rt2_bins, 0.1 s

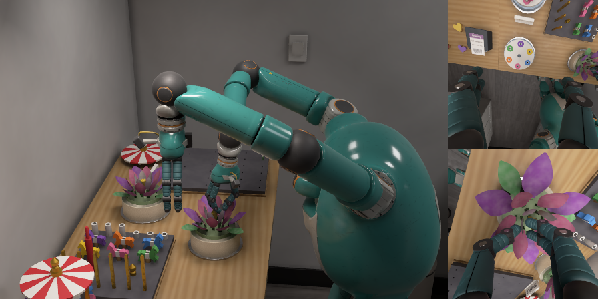R 404 -48 131, 14 3 -99, 87 47 14, 7, tips 0 -13 146, 12 11 146, -12 12 147. L 489 375 440, 0 1 -100, 0 -100 -1, 126, tips 0 75 145, 12 -74 147, -12 -74 147. Base. Camera 344 1600 1148, 2 -89 -45, -100 -2 -2

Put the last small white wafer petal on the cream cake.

0 127 128 134 128 128 128 240 128 128 128 128 128 128 128 128 128 128 128 128 128 128 128 0 128 128 128 128 128 128 128 128 128 128 128 128
